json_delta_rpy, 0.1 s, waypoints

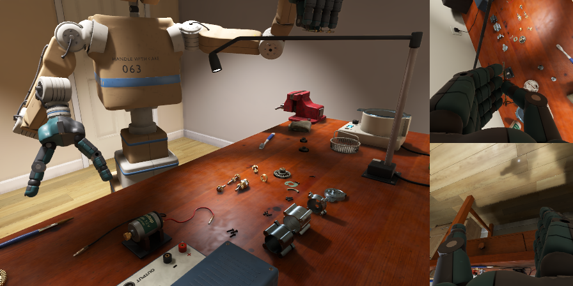R 446 -321 739, 44 0 -90, 0 100 0, 156, tips 0 -96 181, 43 93 184, 14 93 184, -14 93 184, -43 93 184. L 645 366 1162, 58 -19 -79, -79 10 -60, 0, tips 0 12 180, 43 -8 183, 14 -8 183, -14 -8 183, -43 -8 183. Camera 1247 -300 1094, -83 46 -33, 48 87 0

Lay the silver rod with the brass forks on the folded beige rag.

{"right": {"position": {"x": 0.4, "y": 0.0, "z": 1.0}, "rotation": {"roll": -0.1, "pitch": -0.3, "yaw": -0.2}, "index": {"index_x": 0.0, "index_y": -0.1, "index_z": 0.0}, "middle": {"middle_x": 0.0, "middle_y": -0.1, "middle_z": 0.0}, "ring": {"ring_x": 0.0, "ring_y": -0.1, "ring_z": 0.0}, "little": {"little_x": 0.0, "little_y": -0.1, "little_z": 0.0}}, "left": {"position": {"x": -38.9, "y": 32.9, "z": -50.0}, "rotation": {"roll": 0.4, "pitch": 4.8, "yaw": 0.7}, "thumb": {"thumb_x": 0.0, "thumb_y": -2.6, "thumb_z": -0.5}, "index": {"index_x": 0.0, "index_y": 1.4, "index_z": -0.5}, "middle": {"middle_x": 0.0, "middle_y": -0.3, "middle_z": 0.1}, "ring": {"ring_x": 0.0, "ring_y": 3.4, "ring_z": -1.5}, "little": {"little_x": 0.0, "little_y": 1.4, "little_z": -0.5}}}
